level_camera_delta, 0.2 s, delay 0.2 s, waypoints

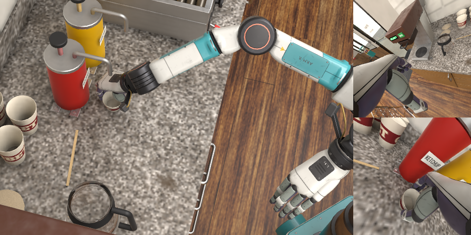R -104 1522 915, 0 100 0, -85 0 52, 55, tips 15 10 123, 21 80 123, 4 81 123, -13 74 120, -28 75 108. L 319 1125 473, 0 100 0, 86 0 52, 93, tips 15 10 122, 21 -103 119, 4 -105 123, -13 -106 119, -28 -102 98. Camera 1556, 5 87 49, 100 -6 0

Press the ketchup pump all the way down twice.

R500500500500500500519t500492499i500512499m500512500r500518499l500516495 L500500500
